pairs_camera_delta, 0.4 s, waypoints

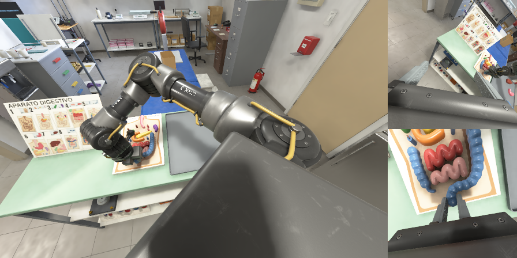R -286 152 640, -4 46 89, 99 -12 11, 22. L -526 332 72, -36 -10 93, 71 -67 20, 110. Base. Head -50 49. Camera 1487, 0 -66 -75

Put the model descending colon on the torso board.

R: position x=+1 y=+3 z=+4 rotation rx=-0.3 ry=+1.1 rz=-0.1 grip=-21 | L: position x=+0 y=+1 z=+0 | base forward=+0 left=+0 turn_left=+0.0
